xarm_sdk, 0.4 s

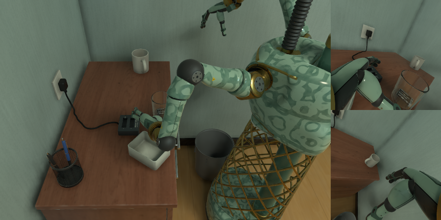R 326 41 289, 0 0 -100, 100 0 0, 81, tips 13 -10 103, 18 89 104, 3 90 105. L 309 372 86, 39 -82 -41, -90 -43 0, 81, tips 13 31 89, 18 -109 90, 3 -110 91. Camera -199 848 729, 51 -54 -67, -72 -70 1
right.set_servo_cartesian([326.2, 41.0, 289.2, -179.9, 0.2, 90.1])
right.set_gripper_position(850)
right.move_thumb(12.6, -10.3, 103.3)
right.move_index(17.8, 89.0, 104.3)
right.move_middle(3.4, 89.6, 105.3)
left.set_servo_cartesian([308.6, 372.3, 86.1, -180.0, -65.7, -64.4])
left.set_gripper_position(850)
left.move_thumb(12.7, 30.7, 89.3)
left.move_index(17.8, -109.3, 90.5)
left.move_middle(3.3, -110.1, 91.4)

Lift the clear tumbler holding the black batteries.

right.set_servo_cartesian([326.6, 40.5, 289.1, -179.9, 0.1, 90.1])
left.set_servo_cartesian([330.4, 328.3, 65.1, -180.2, -65.7, -64.2])
left.move_thumb(12.6, 23.8, 94.9)
left.move_index(17.8, -99.0, 98.2)
left.move_middle(3.3, -99.1, 99.0)
